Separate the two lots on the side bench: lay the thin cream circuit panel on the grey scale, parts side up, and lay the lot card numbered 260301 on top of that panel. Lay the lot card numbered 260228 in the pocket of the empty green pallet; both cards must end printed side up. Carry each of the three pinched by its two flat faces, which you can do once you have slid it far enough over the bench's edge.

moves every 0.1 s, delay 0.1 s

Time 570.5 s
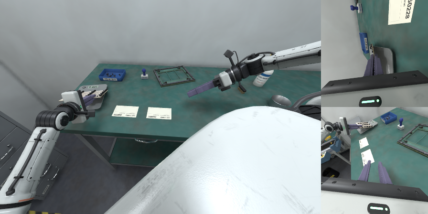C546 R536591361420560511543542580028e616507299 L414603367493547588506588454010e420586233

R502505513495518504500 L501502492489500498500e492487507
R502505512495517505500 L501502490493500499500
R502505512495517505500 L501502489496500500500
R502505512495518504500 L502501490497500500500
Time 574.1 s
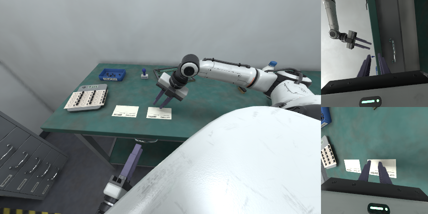C546 R498608358457589516583546469028e599554326 L480615305531500595500600501027e437607169

hold
hold
R500505501
R500510501
R499513501
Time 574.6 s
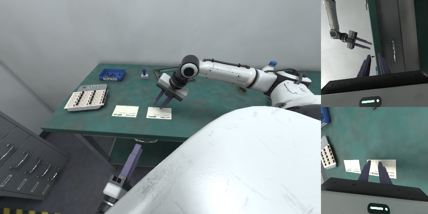C546 R498609358457589516583546469028e599555326 L480615305531500595500600500027e436607169

R499512499
R495507487500500499500
R491503473
R487503466499500499500
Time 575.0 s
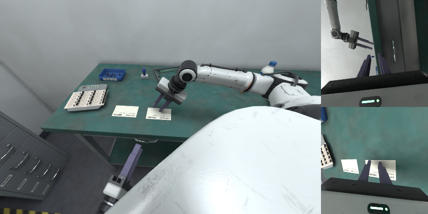C546 R497613355458589516584545470028e598557326 L480615305531500595500600500027e436607169

R487503465
R485503466499500499500
R482503467499500499500
R479503469
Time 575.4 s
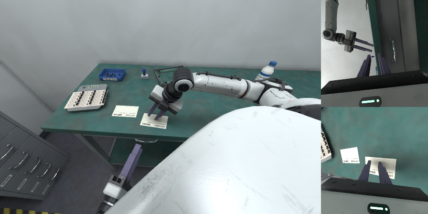C546 R491613341459590516584544469028e594563326 L480615305531500595500600500027e436607169

R477503471498500499500
R475503473
R474503476499500499500
R483503485
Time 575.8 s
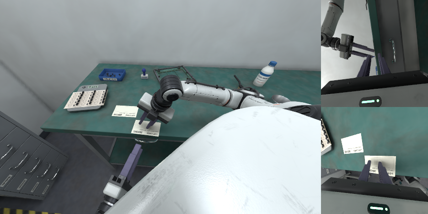C546 R481613329460591515585542469028e581574328 L480615305531500595500600500027e436607169

R493503494
hold
hold
R498502492
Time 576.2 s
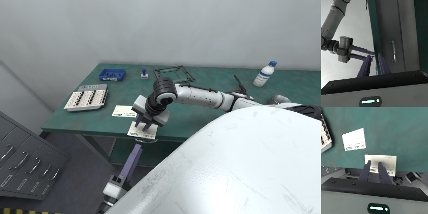C546 R478613327461591515585542469028e574577329 L480615305531500595500600500027e436607169

R498500486
R500488489
R502473498500500499500 L500500503500499500500
R506464508500499498500 L500500515500498500500
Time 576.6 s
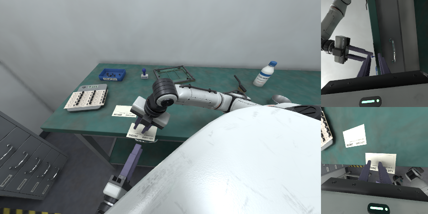C546 R478609323461591515585542469028e572578329 L480615305531500595500600500027e436607169

R510461513499497498500e497477514 L500500528500497500500
R514460517499497497500e504466517 L502500530500497500500
R514463518500498496500e507460517 L504500524
R509477511e506473510 L503500514
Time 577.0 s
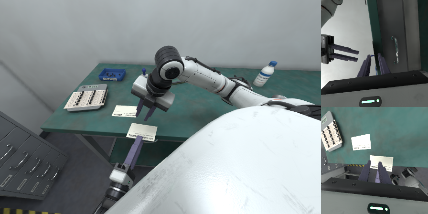C546 R483592329464592513588538471028e571568336 L481615315528500596500600500027e441610177

R503492504
hold
hold
R500500500500499500500 L500500499500500500472
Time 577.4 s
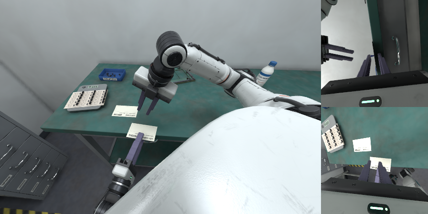C546 R485588331465593513589537472028e572561338 L481615318528500596500600500027e443611180

hold
L500500500
hold
hold
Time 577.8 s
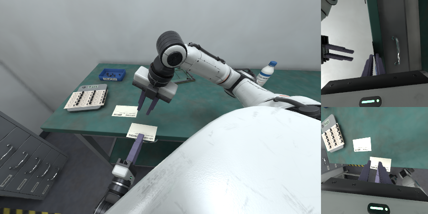C546 R485588331465593513589537473028e572561338 L481615318528500596500600500001e443611180

hold
L500498500
L499485500
L496472501499499500500
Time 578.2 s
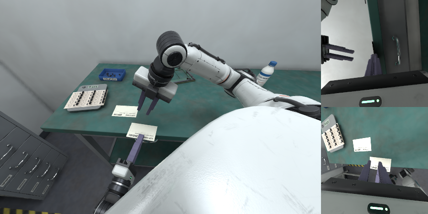C546 R485588331465593513589537473028e572561338 L481614318528500596500600500000e443611180

L487472507497497500500
L478479516494495500500
L468485525492493500500e497501524
L462489529491492500500
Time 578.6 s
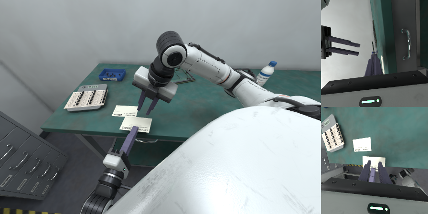C546 R485588331465593513589537473028e572561338 L474603322522506597500600494000e443611183

L460492531491491500500
L460492531491491500500
L459492530491492501500
R500501501499501501500 L458494529492493500500
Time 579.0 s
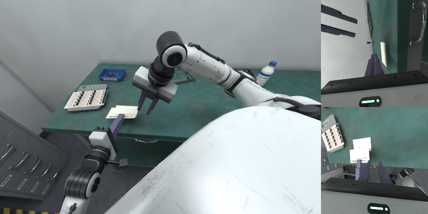C546 R485588331465593513589537473028e572561338 L457600336510519598502598480000e441610197

R504504510497507504500 L457495528494494500500e479487532
R508508521495512508500 L457495527495495500500e475484529
R507510526494514511500 L456495526496497500500e476482526
R502511526495514512500 L456496526497498500500e477481524
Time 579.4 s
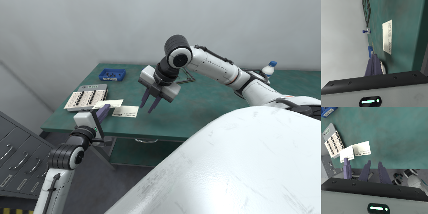C546 R487591337459591512582542460028e580560335 L438597348503528596504596472000e433605211

R488513527497514512500 L455497525498498501500e476479522
R475514528499513511500 L455497525498498501500e476477521
R465513528502513508500 L455497525498498500500e477475521
R461510527505514504500 L456498524498498500500e480473522
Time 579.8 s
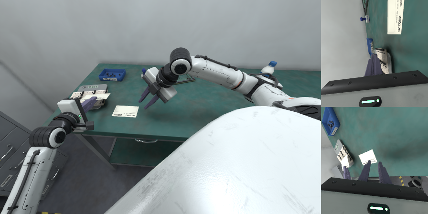C546 R480596349448583518564552443028e588562331 L418596360500531595504595469000e422596222

R459505526507514498500 L459499523e484473521
R460501525508514494500 L463501521499498500500e488474520
R463501523508514492500 L472506515e493481515
R470506519507512493500 L483511509
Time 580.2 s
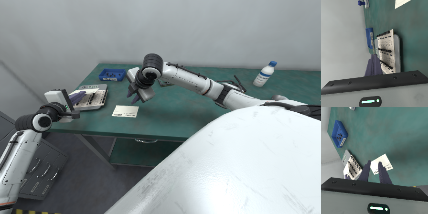C546 R463599360456583536553556436028e565572335 L401596369497533594505594467000e415584231

R481517511505508495500 L493516504
R492525504 L499518501
R498518501 L501513500
R500506500
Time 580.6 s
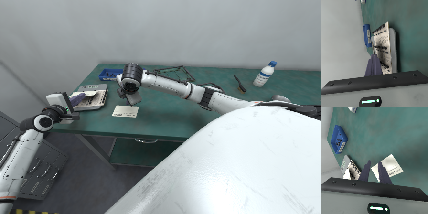C546 R456607364466583544551556434028e550575335 L398602371497533594505594467000e415581234

hold
R500500500 L500500500499500500500
hold
L500499500
